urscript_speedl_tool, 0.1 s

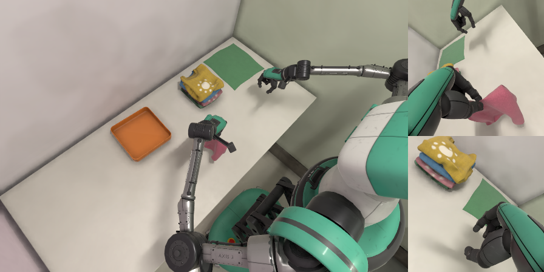R 369 863 720, 0 100 0, -72 0 70, 17, tips 15 24 124, 15 70 126, 6 43 74, -10 40 66, -21 39 60. L 127 820 432, 3 100 3, -53 5 -85, 0, tips 13 -42 125, 16 -55 126, 6 -45 63, -10 -43 56, -22 -42 51. Base. Camera 992, 9 88 46, 100 -10 0

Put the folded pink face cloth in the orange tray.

speedl(in_tool([0.000, 0.000, 0.000, 0.00, 0.00, 0.00]), a=5) # right
rq_move(209) # right
set_thumb([0.000, 0.000, 0.000]) # right
set_index([0.000, 0.000, 0.000]) # right
set_middle([0.000, 0.000, 0.000]) # right
set_ring([0.000, 0.000, 0.000]) # right
set_little([0.000, 0.000, 0.000]) # right
speedl(in_tool([-0.037, 0.054, -0.008, 0.05, -0.04, -0.51]), a=5) # left
rq_move(255) # left
set_thumb([0.000, 0.000, 0.000]) # left
set_index([0.000, 0.000, 0.000]) # left
set_middle([0.000, 0.000, 0.000]) # left
set_ring([0.000, 0.000, 0.000]) # left
set_little([0.000, 0.000, 0.000]) # left
set_base([0.000, 0.000, 0.00])
